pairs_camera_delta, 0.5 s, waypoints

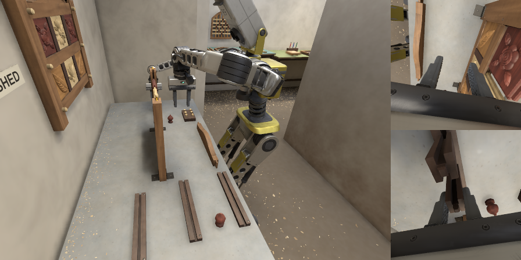R -294 -219 1458, 2 95 31, 98 -8 19, 25. L -60 -117 893, -4 84 54, -98 8 -20, 46. Base. Camera 695, 3 -85 -53

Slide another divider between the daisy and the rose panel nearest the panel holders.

R: position x=+0 y=-8 z=-5 rotation rx=+0.1 ry=+0.0 rz=+0.1 grip=-25 | L: position x=+102 y=+161 z=+18 rotation rx=-0.4 ry=+0.2 rz=+0.0 | base forward=+0 left=+0 turn_left=+0.0
